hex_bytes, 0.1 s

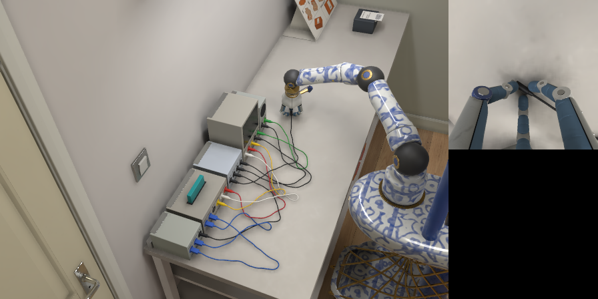R 191 1450 1652, 2 96 28, -8 28 -96, 20, tips 0 -18 146, 16 9 147, -16 9 147. Base. Camera 2287, -6 71 70, 100 8 0

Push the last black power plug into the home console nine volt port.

8007F280E7DC7FB7E5DAF800800800800800800800800800800800800
